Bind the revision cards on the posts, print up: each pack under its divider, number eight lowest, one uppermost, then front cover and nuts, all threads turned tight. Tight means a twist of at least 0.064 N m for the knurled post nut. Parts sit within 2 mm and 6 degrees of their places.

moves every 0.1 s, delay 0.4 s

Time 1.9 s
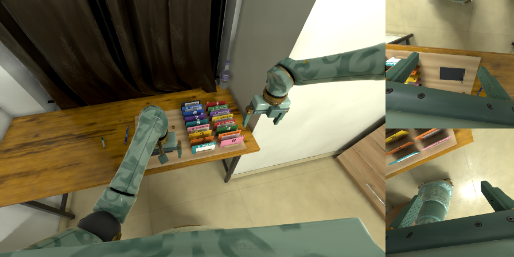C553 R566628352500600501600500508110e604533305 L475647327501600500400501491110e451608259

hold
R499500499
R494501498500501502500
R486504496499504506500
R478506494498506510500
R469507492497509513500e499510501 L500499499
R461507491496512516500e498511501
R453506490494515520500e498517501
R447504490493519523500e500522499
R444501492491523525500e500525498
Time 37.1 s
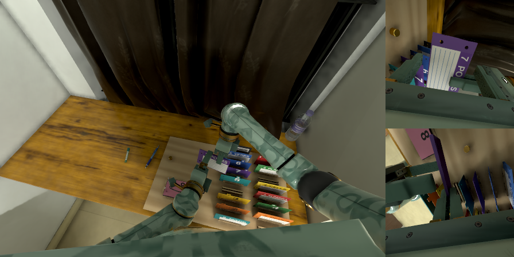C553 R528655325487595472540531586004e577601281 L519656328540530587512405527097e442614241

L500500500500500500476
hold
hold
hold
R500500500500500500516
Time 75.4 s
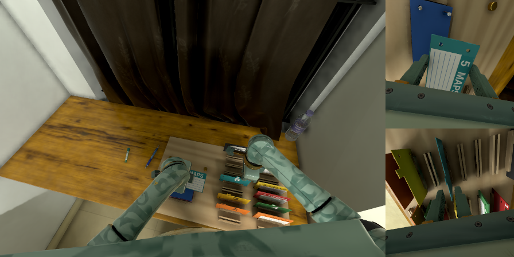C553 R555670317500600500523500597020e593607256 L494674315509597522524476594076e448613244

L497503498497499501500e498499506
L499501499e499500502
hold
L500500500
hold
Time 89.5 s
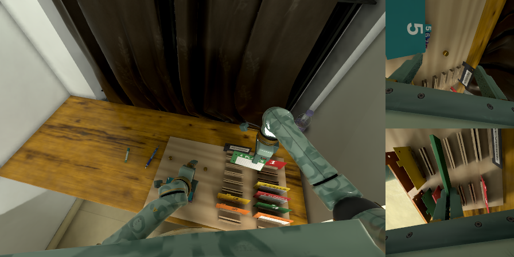C553 R558655326493598484533518593004e590604268 L504666319528570566522429567097e438615233

R459499499495504502500e471501511 L515482505518502494500
R465499499496503502500e476499509 L514484503516502495500
R478499499497502502500 L511489501512502497500
R489500499 L507494500507501498500
R496500500
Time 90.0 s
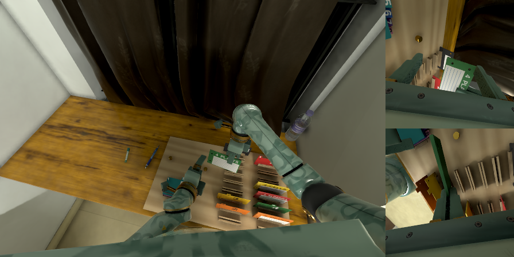C553 R535655325489596474539528588004e576605276 L513657322537541583514409539097e444615226

hold
hold
hold
L500499500
Le492502506
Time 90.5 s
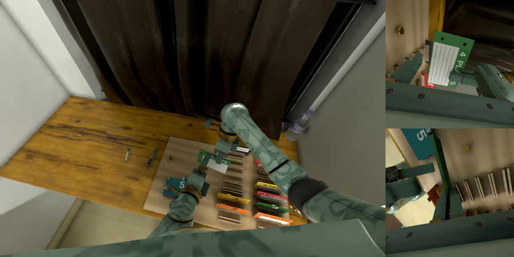C553 R528655325487595472540531586004e571604277 L516655323540530587511405528097e451614221

Le487502511
L500500501e488502512
L502502504501501500500
L505503508
L507504514
L508506515500500501500
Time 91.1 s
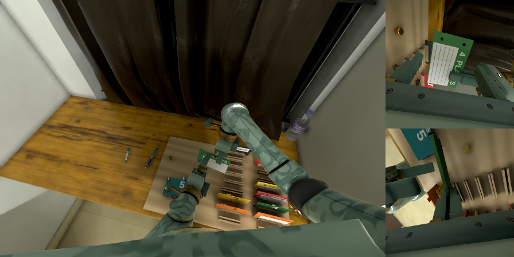C553 R528655325487595472540531586004e571604277 L516654323540530587511405528097e448615224

L505505511
L503502506e500499511
hold
hold
hold
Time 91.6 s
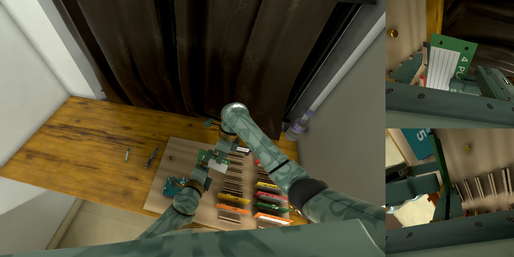C553 R528655325487595472540531586004e571604277 L519657329540529587512404527097e450615232

hold
L500500499500500500476
hold
hold
hold
R500499500500500500516
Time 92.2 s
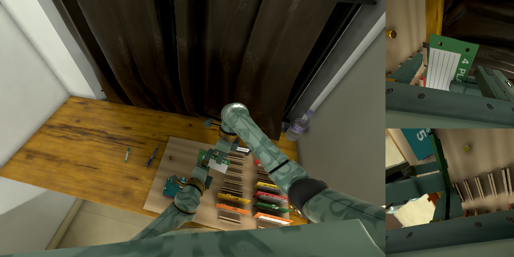C553 R528655325487595472540531586004e571604277 L519657330540530587512404527090e450615233

hold
hold
R502496500 L498501500499500501500
R505490500 L496502499496500501500
R511485499 L492505497492499502500
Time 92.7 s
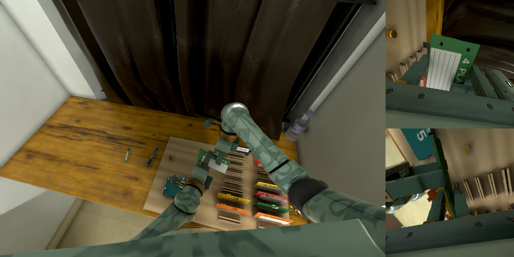C553 R528655325487595472540531586020e571604278 L519657330540530587512404527076e450615233

R517484496501499499500 L488507495488498504500
R526491489503498499500e533497492 L486510492485497506500
R534503480504497499500e539501478 L486512491483497506500
R539513473505496498500 L486512490482498506500
R542517471506495498500 L485511490481498506500
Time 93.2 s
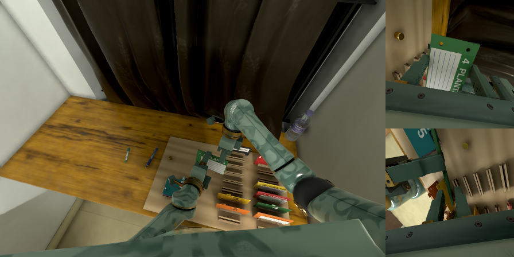C553 R533649325487595473540530587020e576603278 L516659329538540583515408537076e447615233

R543518470507495498500 L484511490481497506500
R543518470507496497500 L483511490482497506500
R543518470506496497500e526496453 L484510490482497506500
R543518470506495497500e525492453 L484510490482497506500
R543517470507495497500e526486454 L484510490482497506500
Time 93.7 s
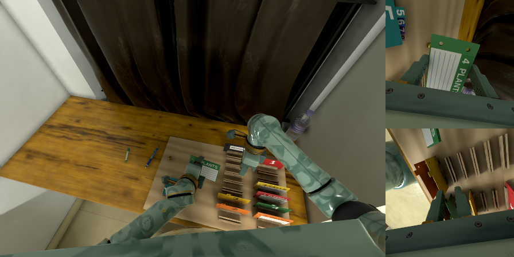C553 R553655311492598482534519592020e596605259 L508665324528569567522428565076e441615237

R543517471507495498500e525482457 L484510489482497506500
R539516473506496498500 L483509489482497506500
R532514477505497498500 L483509489482497506500
R522509485503497498500 L484508490482497506500
R511504493 L483508489481497507500
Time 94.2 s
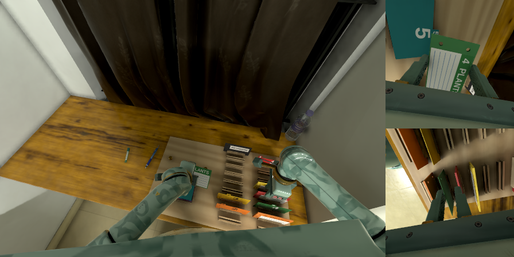C553 R577665296497600495526506596020e610599234 L499671318516590541525456586076e443614240

R504501498 L485508490483497506500
L488508492486497505500
R500500499 L491507494490498504500
R500500499501500500500 L495505497495499502500
L498503499
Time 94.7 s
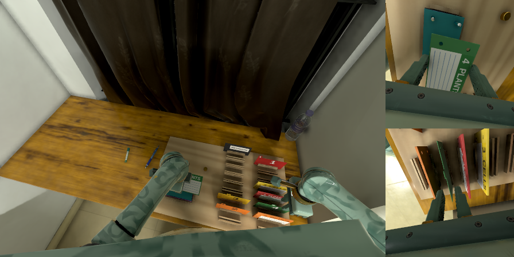C553 R587669289500600499522501597020e615593226 L491676312505599510523489597076e450613245

L499501499
hold
hold
hold
R499503500 L496500501
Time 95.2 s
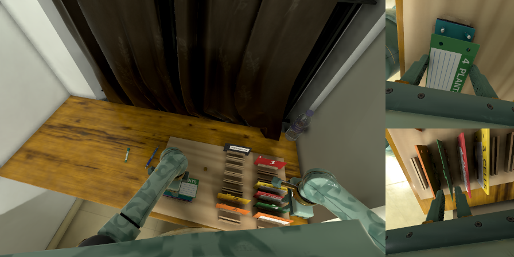C553 R587669289500600500522500597020e616593225 L488678311501600501522499598076e452612248

R499509500 L492500501500500501500
R500517499499501500500 L491500501
R500524499 L491501501
R500525500 L494504501
R500522500 L498506500
R500515500 L500511500
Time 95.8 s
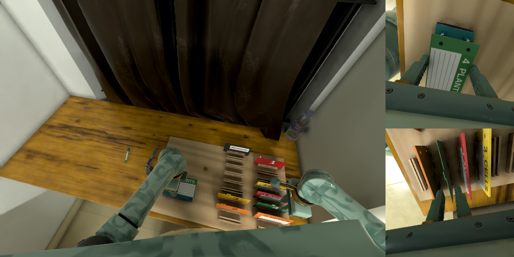C553 R587673288500600499523501597020e614594226 L486678311500600501522499598076e450612248

R500507500 L500515500
R500502499 L500516500
L500514500
R500500500 L500509500
hold
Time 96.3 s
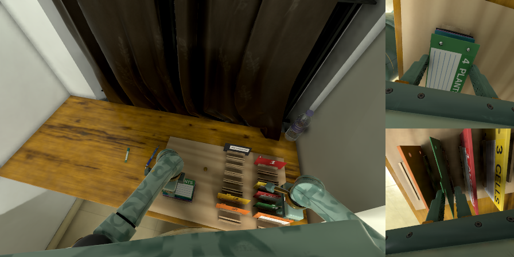C553 R587683289500600499523501597020e610598227 L484683311500600500522500598076e449612249

hold
R500499499500500500480
L499500499
hold
R500500500 L500500500
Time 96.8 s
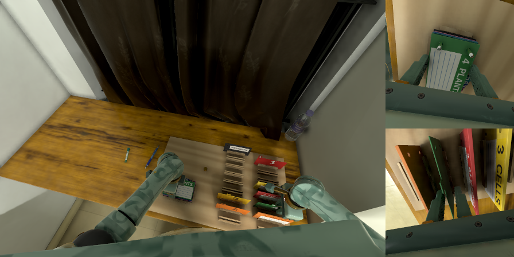C553 R587683288500600499523501597020e610598227 L484687311500600501522499598076e449612251

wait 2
L500500500500501500516
hold
L500500500500500500500
hold
R500499500 L500499500
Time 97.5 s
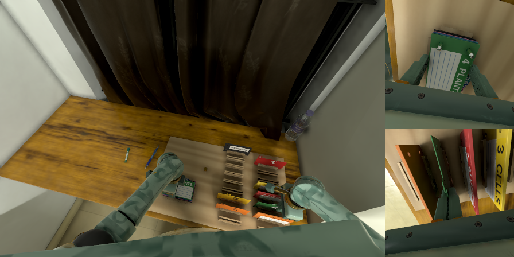C553 R587683288500600499523501597001e610598227 L484688311500600501522499598077e449612251

R500493500e499499496 L500495500
R500485500e503496495 L501491500502500499500
R499472499 L505486502506501498500
R500460500 L509483504510502497500
R499454500 L512483506514502495500
R496454503 L514485506517502494505
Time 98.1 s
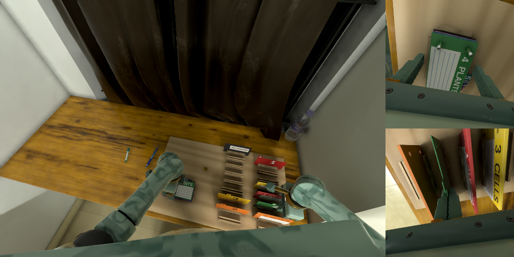C553 R587680288500600499523501597001e611597226 L484686312501600502522498597092e449612250

R487463510498501500500 L515486507518503494500
R477475518497502501500e495510525 L515486508518503493500
R468487526496503502500e483521534 L515487508518503493500
R461496530495503502500e475525541 L515486508518503494500
R459499532495503502500e470523544 L515486507518503494500
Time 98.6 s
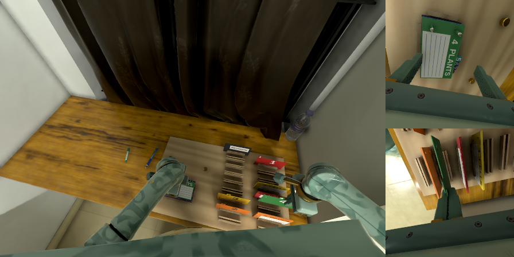C553 R585659290500600499524501597001e619590228 L491677315510596527525471592097e443614242

R459499532495503502500e467519543 L515485507518502493500
R459499532496503502500 L515485506518503493500
R459499532496504502500 L515484506518503494500
R459499531495504502500 L515484507518502494500
R459499529495503502500 L515484506518502493500
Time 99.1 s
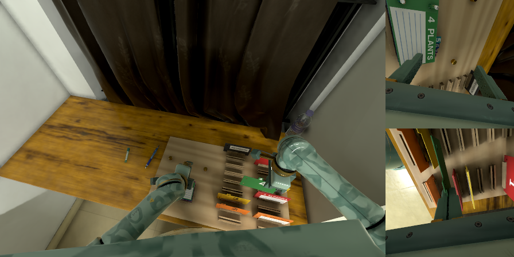C553 R567655304497600491528509595001e609600245 L498671318521582554524442578097e438615236

R459499523495504502500e462502532 L515484506518503493500
R459499517494505503500e463500526 L514483505518503494500
R462499511493505503500e468498522 L514483505518503494500
R468499507494505503500e474497517 L513485504516502494500
R479499503496503502500 L510489502512502496500
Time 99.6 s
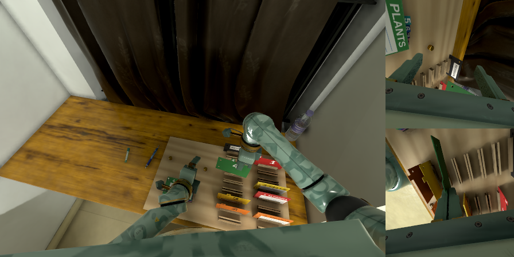C553 R543655321492598481535521592001e585605270 L507661322534554577518416551097e438615229

R489499501498502501500 L506493500507501498500
hold
L500498500502500500500
L500499500
hold
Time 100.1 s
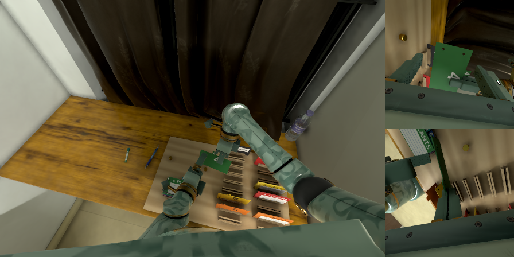C553 R528655325487595472540531586001e573603279 L513655324540531586512405529097e449615221

hold
hold
Le491502506
Le485502510
L500500502
L502501505e497501510
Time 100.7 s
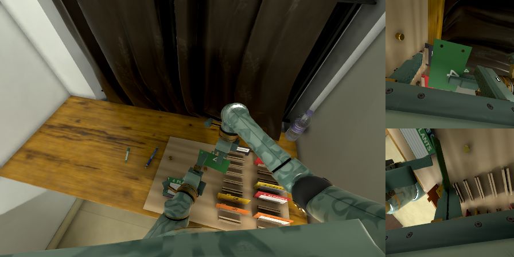C553 R528655325487595472540531586001e573604278 L513655324540529587512404527097e451614220

L505502509e502501512
L508504514e507500517
L509505515e507499520
L506504511e502499517
L503502506
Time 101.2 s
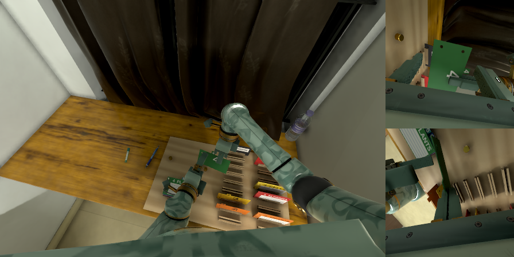C553 R528655325487595472540531586001e573604278 L514655325540529587512404527097e448615226

L501501502
hold
hold
L500500500500501501476
hold
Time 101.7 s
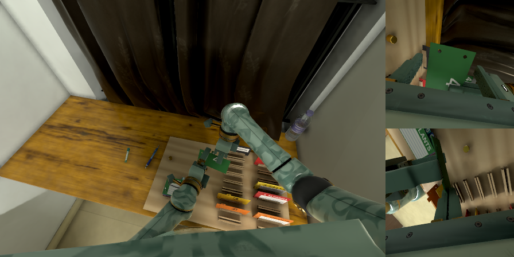C553 R528655325487595472540531586001e573604278 L517657331540529587512404527097e449615232

L500499499500500500500
L500499499
R500500500500500500519
hold
hold
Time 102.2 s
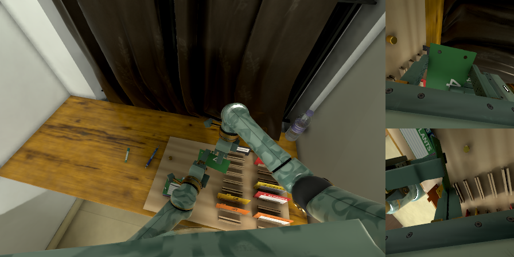C553 R528655325487595472540531586001e573604278 L517657331541530586513405527076e449615233

hold
R501497500 L499501500499500500500
R503492500 L497502499497499501500
R508487500 L493503498494499502500
R516484499501499500500 L490506495490498503500
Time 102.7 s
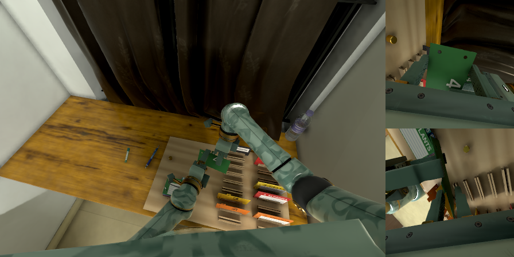C553 R528655325487595472540531586020e573604278 L517657331541530586513405527076e449615232

R525487497502498499500 L487510493486498505500
R535499492503497498500e525502484 L486512491483498506500
R542511488505496498500 L485512490481498506500
R547517485507496498500 L484512490481497506500
R550519485507495498500 L484512489481497506500
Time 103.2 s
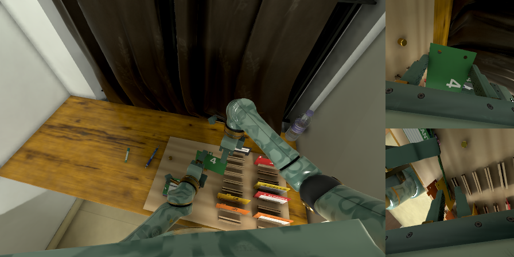C553 R535649325488596474539529587020e581602278 L512660329536544582516410541076e444615234

R551519485507495497500e527501464 L484511489482497506500
R550519485507495497500e525499463 L484511490482497506500
R550519484507495497500e526496464 L483511490482497506500
R550519485507495497500e526492466 L484510489482497506500
R549518485507495497500e524490468 L484509489482497506500
